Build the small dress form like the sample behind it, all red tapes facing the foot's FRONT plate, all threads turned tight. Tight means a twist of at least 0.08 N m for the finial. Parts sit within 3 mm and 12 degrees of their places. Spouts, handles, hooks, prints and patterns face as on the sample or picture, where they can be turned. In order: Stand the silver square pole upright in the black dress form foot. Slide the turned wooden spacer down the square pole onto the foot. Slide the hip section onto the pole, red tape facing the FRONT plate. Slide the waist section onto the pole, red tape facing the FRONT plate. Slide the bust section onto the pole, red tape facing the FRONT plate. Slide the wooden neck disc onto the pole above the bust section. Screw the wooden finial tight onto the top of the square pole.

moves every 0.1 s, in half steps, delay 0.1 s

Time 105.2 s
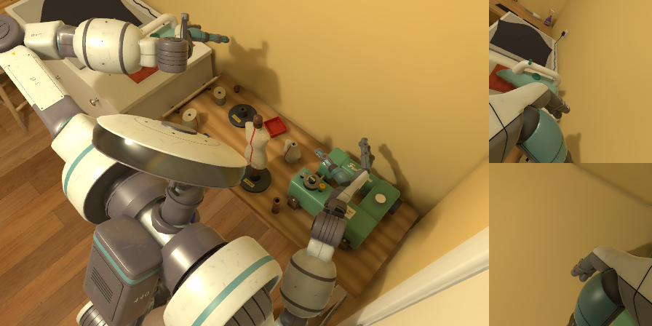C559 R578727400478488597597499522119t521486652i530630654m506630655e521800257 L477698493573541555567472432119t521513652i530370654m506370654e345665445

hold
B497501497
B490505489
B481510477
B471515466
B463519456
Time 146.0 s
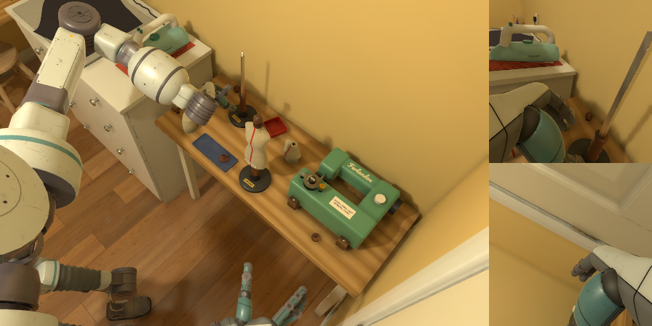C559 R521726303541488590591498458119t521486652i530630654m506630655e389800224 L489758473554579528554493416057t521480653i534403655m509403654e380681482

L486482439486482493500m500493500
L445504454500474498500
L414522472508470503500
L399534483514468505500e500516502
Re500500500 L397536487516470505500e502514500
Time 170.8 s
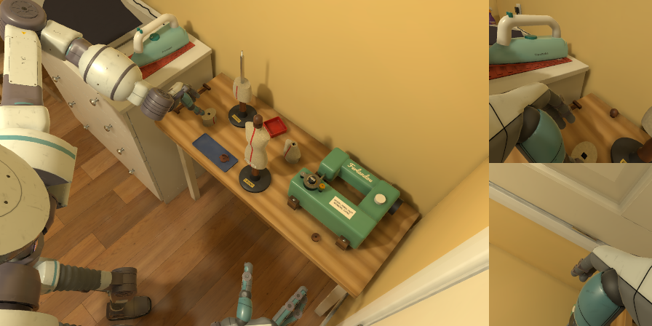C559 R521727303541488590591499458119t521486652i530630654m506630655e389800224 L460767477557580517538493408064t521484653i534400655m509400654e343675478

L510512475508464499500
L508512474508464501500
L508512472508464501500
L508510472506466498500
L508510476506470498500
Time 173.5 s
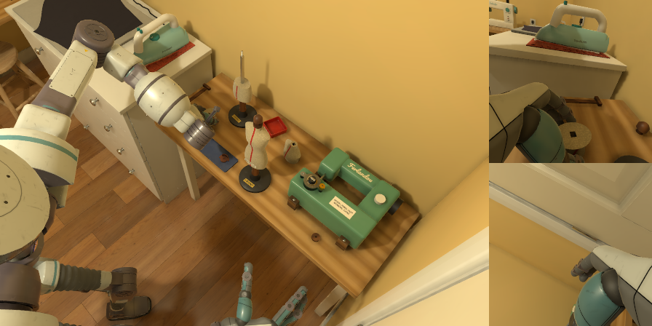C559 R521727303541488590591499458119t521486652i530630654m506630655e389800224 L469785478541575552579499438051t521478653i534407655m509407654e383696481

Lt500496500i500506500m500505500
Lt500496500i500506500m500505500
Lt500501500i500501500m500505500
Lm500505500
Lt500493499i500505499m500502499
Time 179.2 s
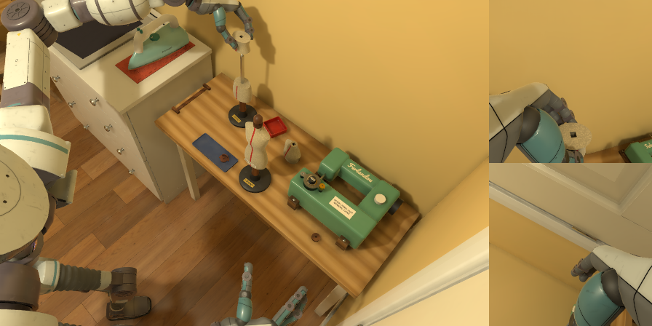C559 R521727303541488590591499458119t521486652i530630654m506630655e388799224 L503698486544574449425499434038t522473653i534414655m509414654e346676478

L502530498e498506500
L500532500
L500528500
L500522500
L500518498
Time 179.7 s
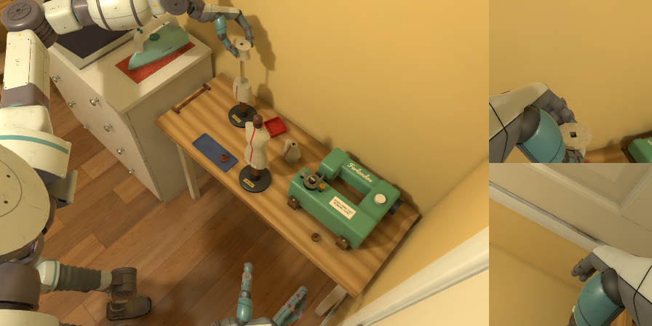C559 R521726303541488590591499458119t521486652i530630654m506630655e389800224 L503705485544574450425500434038t522473653i534414655m509414654e345676478

L500512498
hold
hold
hold
L500514500
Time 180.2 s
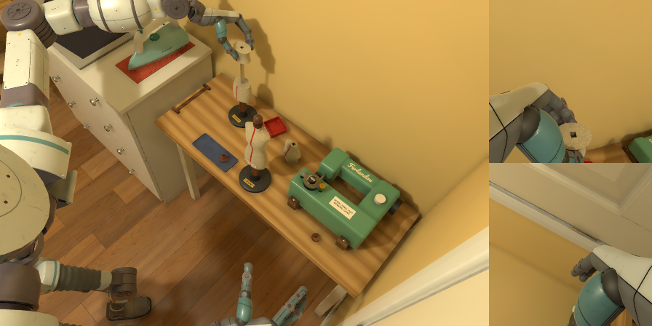C559 R521727303541488590591499458119t521486652i530630654m506630655e389800224 L503707485544574450425500434038t522473653i534414655m509414654e345676478

L500530500500502500500
L500558500
L502578500
L502592498502500498500
L500592498e510508503
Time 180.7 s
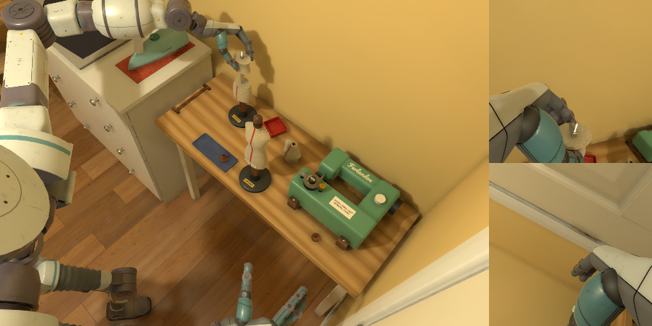C559 R521727303541488590591499458119t521486652i530630654m506630655e389800224 L503721485544574449425500434038t522473653i534414655m509414654e345676478

L500574498502502500500
L500550500
L500528500
L500514500t502487497i499508498m499505498
Lt501496499i500503499m500502499
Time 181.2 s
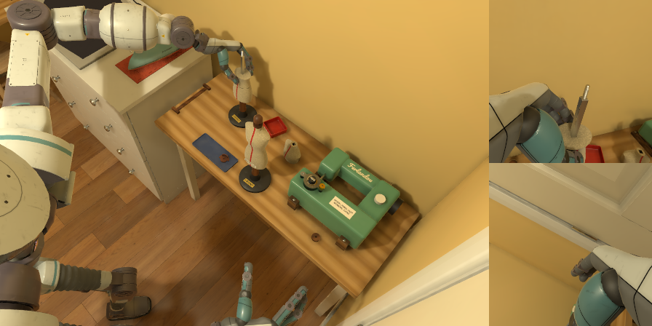C559 R521727303541488590591499458119t521486652i530630654m506630655e389800224 L503736485544575450424501435038t522473653i534414655m509414654e347677479

L500502500t500501500i500499500m500499500
hold
Li500499500m500499500
Lt500501500i500499500m500499500
Lt500502500i500497500m500497500
Lt500505500i500493500m500494500
Lt500504500i500494500
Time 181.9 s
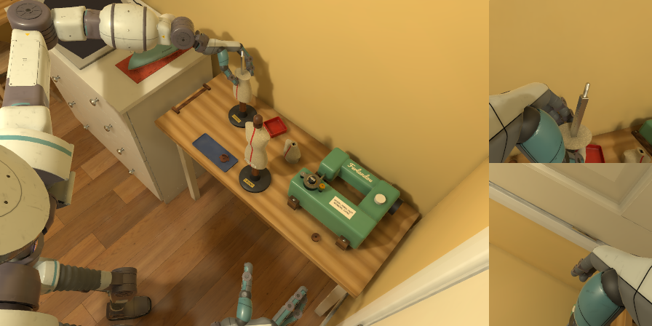C559 R521727303541488590591499458119t521486652i530630654m506630655e389800224 L503737485543575450424501435045t522476653i534410655m509411654e347677479

Lt500501500i500497500
hold
hold
L494492506t500502500i499498500m500497500
L489482513t500505500i499495500m500494500
L480466523
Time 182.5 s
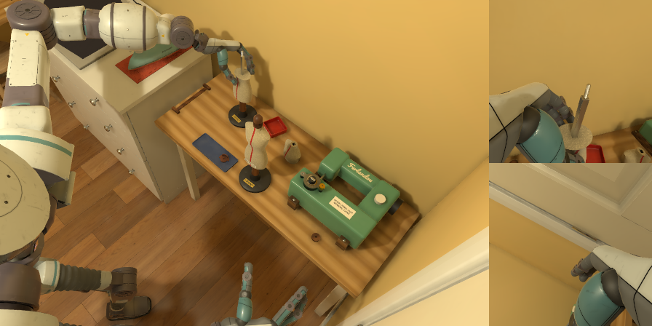C559 R521727303541488590591499458119t521486652i530630654m506630655e389800224 L503736486543575450424501435054t522479653i534405655m509405654e347677479

L476456527t500501500i500500499m500499500
L483444521504498504500t500502500i500498500m500498500
L498436506507496510500t500505500i500495500m500495500e500498500
L528444470513496517500t500509500i500491500m500491500
L558458436519496523500i500493500
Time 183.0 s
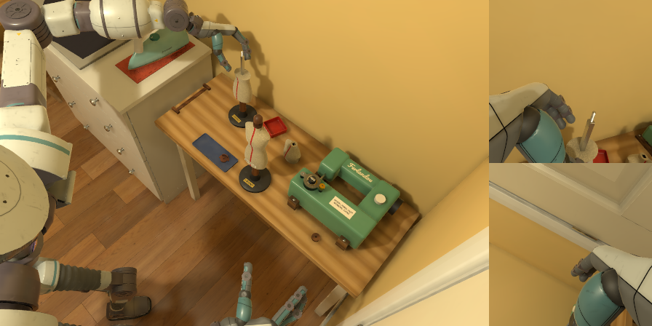C559 R521726303541488590591499458119t521486652i530630654m506630655e389800224 L499722490541579454425499433066t521485653i533399655m509398654e343676478

L573476419522496527500t500505500
L575488419522498525500i500498500
L571508420517504521500
L569528424511508517500
L563548432505510510500
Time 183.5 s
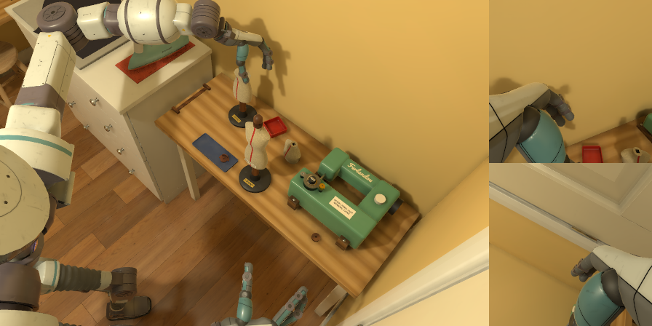C559 R521727303541488590591499458119t521486652i530630654m506630655e389800224 L517719470522592469426495433078t521491653i533393655m509393654e367681482

L558562438500512504500
L552572445494514498500
L549576449492514493500
L547578451489512489500
L547578453487510485500
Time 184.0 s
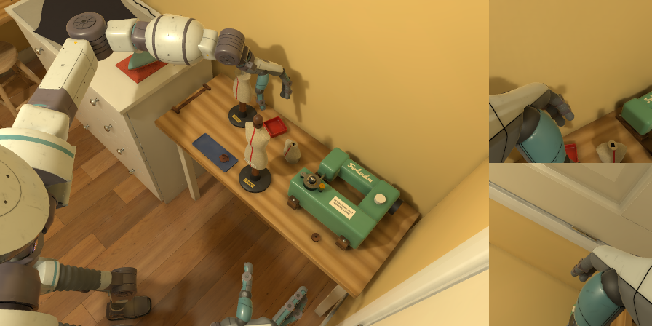C559 R521727303541488590591499458119t521486652i530630654m506630655e389800224 L532737453518592464419493442079t521492653i533393655m509393654e385690482

L547578455487510485500
L547578455485508483500e530526494
L545572457485508483500
L539562462487506485500
L528546474491504489500
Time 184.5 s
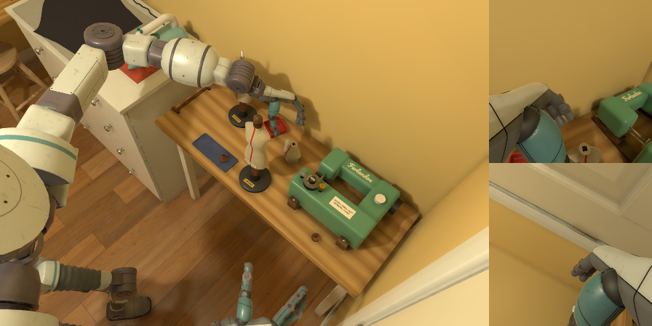C559 R521727303541488590591499458119t521486652i530630654m506630655e389800224 L545757440525583451413497451079t521492653i533393655m509393654e394698480

L517528483495502492500
L508510495
L500504498
hold
hold
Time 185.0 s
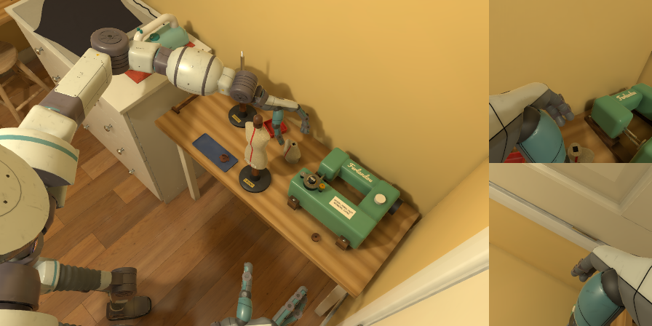C559 R521726303541488590591499458119t521486652i530630654m506630655e389800224 L548762437529580447412500452079t521492653i533393655m509393654e398702479

L500512500498500500500t500498500i500501500m500502500
L500528500m500501500
L500554500t500491500i500504500m500504500
L500570498t500498500i500502500m500502500
L502570494t500494500i500503500m500504500
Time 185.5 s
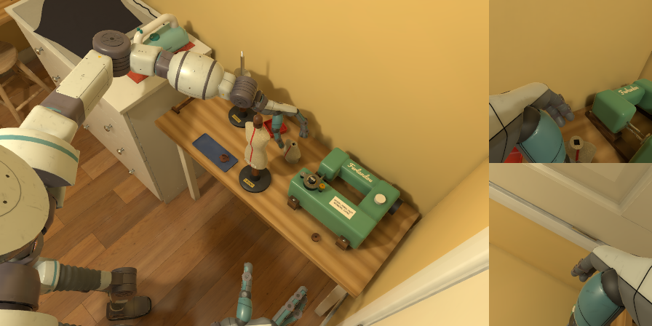C559 R521727303541488590591499458119t521486652i530630654m506630655e389800224 L548770437528580447412499452071t521487653i533395655m509395654e398703479

L505556490t500503500i501500500m500499500
L507540486m500499500e514512495
L507526488t500503500
L505512492
Li499500500
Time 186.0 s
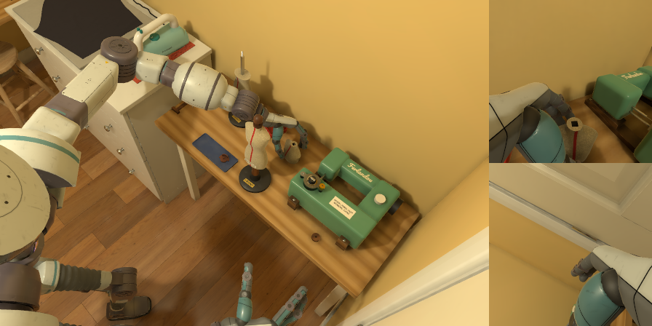C559 R521727303541488590591499458119t521486652i530630654m506630655e389800224 L549782434529579447412499452072t521488653i534396655m509396654e402708477

hold
Lt500498500i500502500m500502500
Lt500495500i500505500m500505500
hold
Lt500496500i500505500m500505500
Lt500496500i500505500m500505500
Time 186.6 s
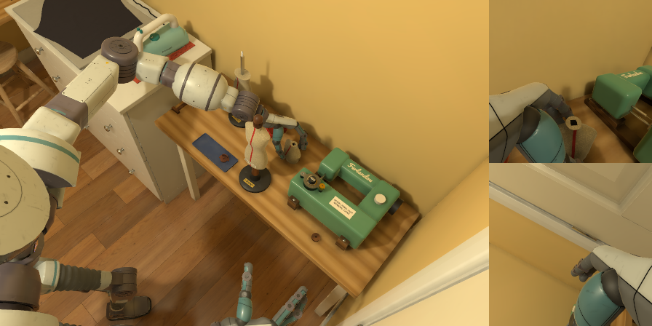C559 R521727303541488590591499458119t521486652i530630654m506630655e389800224 L549783434529580447412499452065t521485653i534400655m509399654e402709477

Li500505500m500505500
Lt500496500i500505500m500505500
Lt500496500i500505500m500505500
Lt500496500i500505500m500501500
Lt500501500i500505500m500499500
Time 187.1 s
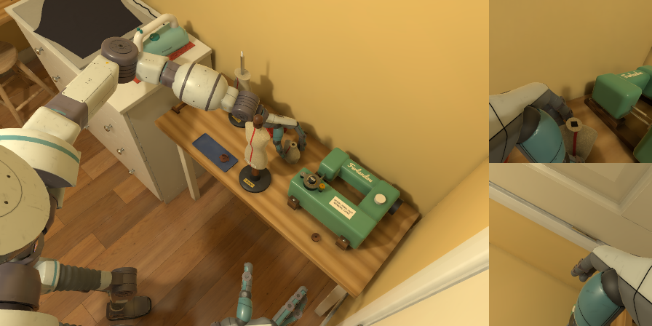C559 R521727303541488590591499458119t521486652i530630654m506630655e389800224 L549783434529580447412499452053t522480653i534407655m509406655e402709477

Li500505500
Li500505500
Li500505500
Lt500494499i500501499m500502499
Lt501486499i499504499m500506499
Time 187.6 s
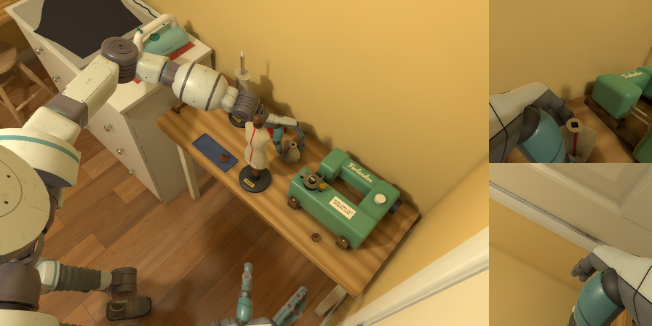C559 R521727303541488590591499458119t521486652i530630654m506630655e389800224 L549782434529580447412499452052t522482654i534414655m509405655e402709477

Lt501479497i499507498m500509498
L500498500i499509498
L500488500t501480497i499511498m499510498
L500478500
L500472500
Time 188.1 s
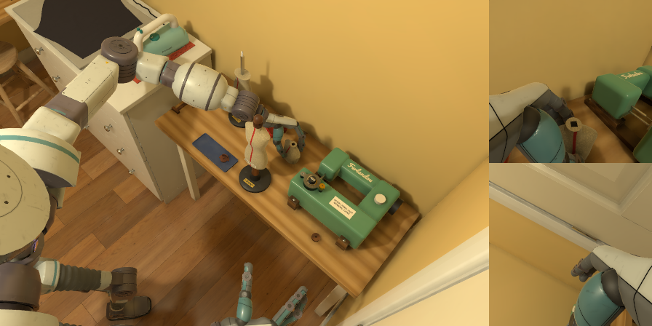C559 R521727303541488590591499458119t521486652i530630654m506630655e389800224 L549782434529580447412499452047t521478653i534413654m509407654e402708477

L500472502
L500482502
hold
hold
hold
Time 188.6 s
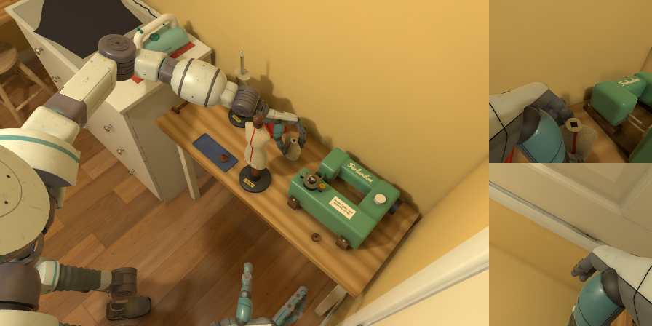C559 R521727303541488590591499458119t521486652i530630654m506630655e389800224 L549776434529580447412499452047t521478653i534414655m509407654e401707477

L496488506500496502500
L489474511500494504500
L478454523502490504500
L470436530504486506500
L463420538503484508500
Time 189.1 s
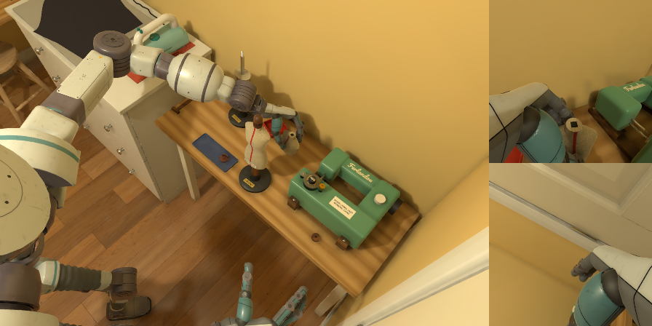C559 R521727303541488590591499458119t521486652i530630654m506630655e389800224 L546769438530581449416497446047t521478653i534414655m509407654e398704479

L461414540503484508500
L461412542501486508500
L461410540501488508500
L463410540502490506500
L463408540502492506500
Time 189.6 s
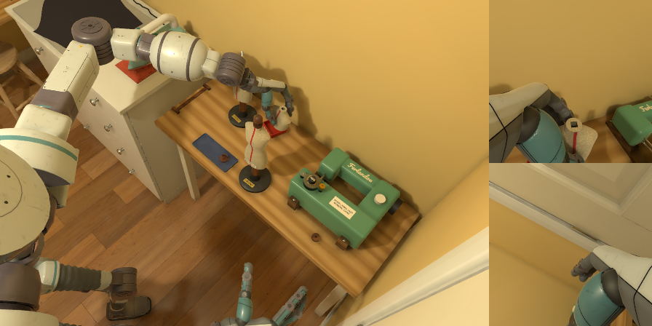C559 R521727303541488590591499458119t521486652i530630654m506630655e389800224 L536746449531584455424493435047t521478654i534414655m509407654e386694482

L463410538500492506500
L465408538500494504500
L465408540500496502500
L465408540500496502500
L463410540
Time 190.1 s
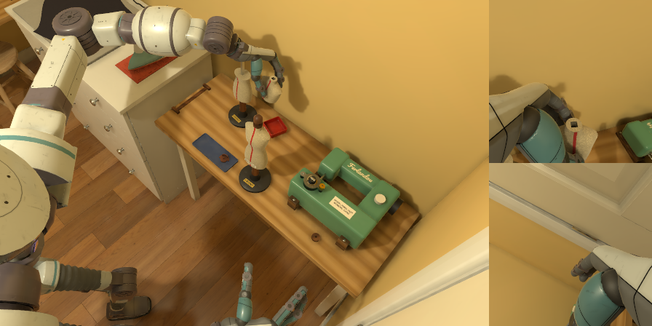C559 R521727303541488590591499458119t521486652i530630654m506630655e389800224 L526721460531585458429491430047t521478654i534414655m509407654e376686482

L463410540
L461412542498500500500
L459414543498500498500
L455420549498500494500
L450430553499500492500e452486497
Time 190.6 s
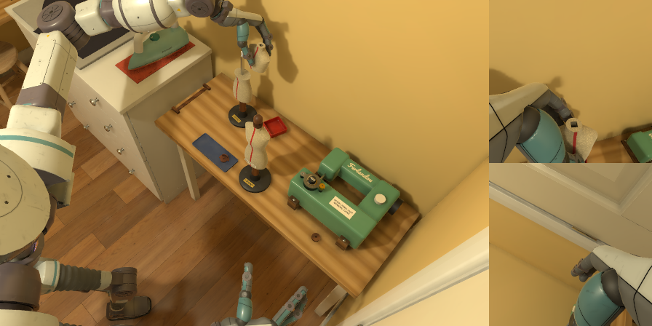C559 R521727303541488590591499458119t521486652i530630654m506630655e389800224 L516697471532584457429491430047t521478654i534414655m509407654e368680482

L446462557499498488500e434486492
L448496555499496486500
L461518540499496490500
L479520521501498492500
L493514508
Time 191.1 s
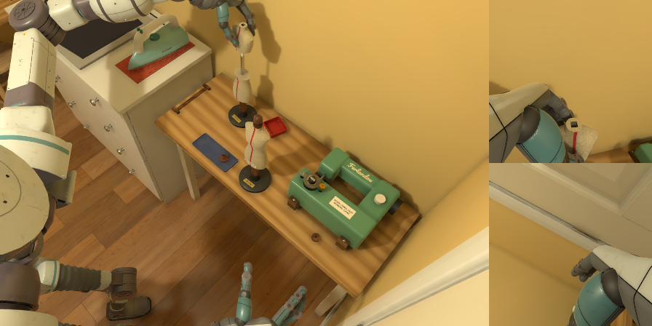C559 R521726303541488590591498458119t521486652i530630654m506630655e389800224 L504692484541580457430498428047t521478654i534414655m509407654e351676480

hold
hold
hold
L500508500
L500518500
L500528500
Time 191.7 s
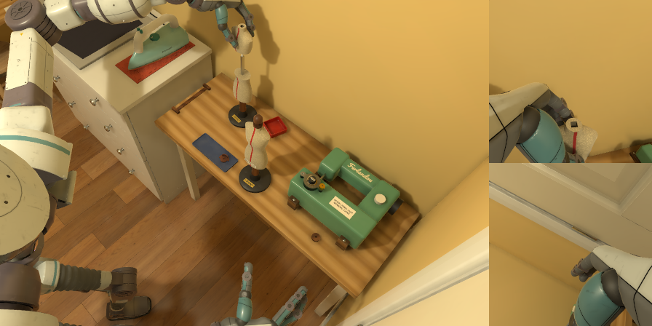C559 R521726303541488590591499458119t521486652i530630654m506630655e389800224 L504694485542580458431499428047t521478654i534414655m509407654e349675479

L502534500
L500534500
L500528500
L500520500
L500516500
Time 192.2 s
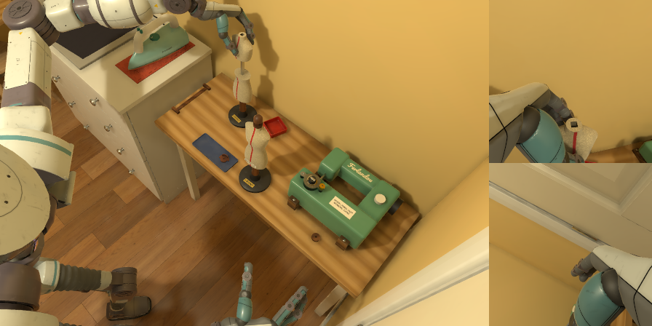C559 R521727303541488590591499458119t521486652i530630654m506630655e389800224 L504702485542580458431499428047t521478654i534414655m509407654e347674479

hold
L500502500
hold
hold
L500512500
L500528498
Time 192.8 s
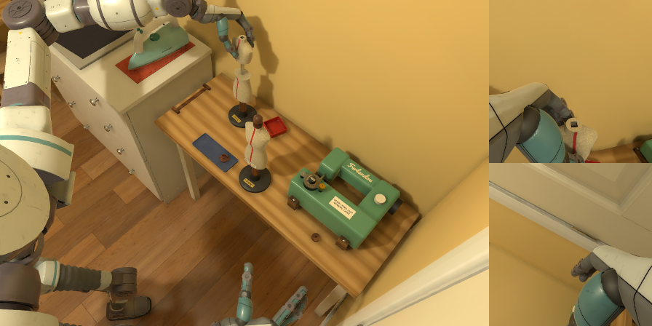C559 R521727303541488590591499458119t521486652i530630654m506630655e389800224 L504705485542580458431499428047t521478654i534414655m509407654e347674479

L500552498
L500570500e496504500
L500568500
L500550500
L500530500
